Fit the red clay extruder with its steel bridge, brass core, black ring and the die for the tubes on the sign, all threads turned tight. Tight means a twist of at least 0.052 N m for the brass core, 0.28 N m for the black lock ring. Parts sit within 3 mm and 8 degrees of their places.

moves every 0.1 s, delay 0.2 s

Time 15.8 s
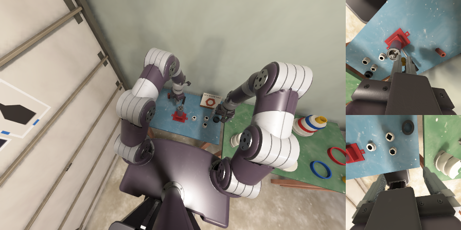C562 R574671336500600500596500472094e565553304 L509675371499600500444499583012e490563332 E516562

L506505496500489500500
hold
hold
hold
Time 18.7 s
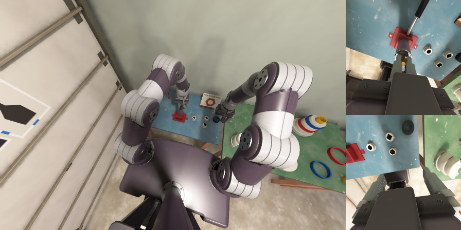C562 R574671337500600500596500472094e565553304 L513684369500600500597500478012e493569334 E516562

L500501498500557499500
L500501498500558499500
L500501498500558499500
L499501499499557500500
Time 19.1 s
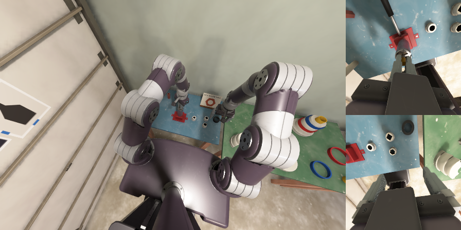C562 R574671337500600500596500472094e565553304 L513684369501600500549500413012e493569334 E516562

L499501499499557500500
L499501499500557499500
L500502499500557499500
L500502499500557500500
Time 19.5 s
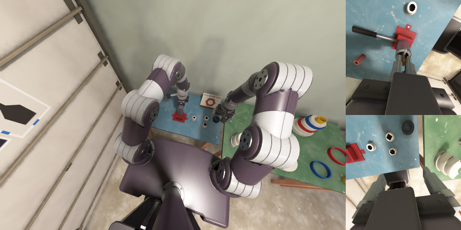C562 R574671337500600500596500472094e565553305 L513684369500600500469500405012e493569334 E516562

L500502499500557500500
L499502499499557499500
L499502499499558499500
L499502499499558500500
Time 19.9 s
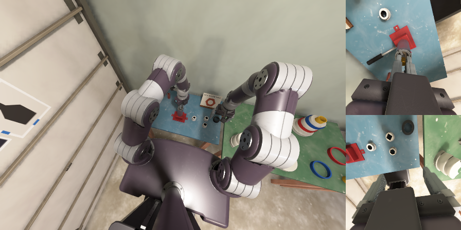C562 R574671337500600500596500472094e565553305 L513684369500600500409500458012e493569334 E516562

L499502499500553500512
L499502499500534500500
hold
hold
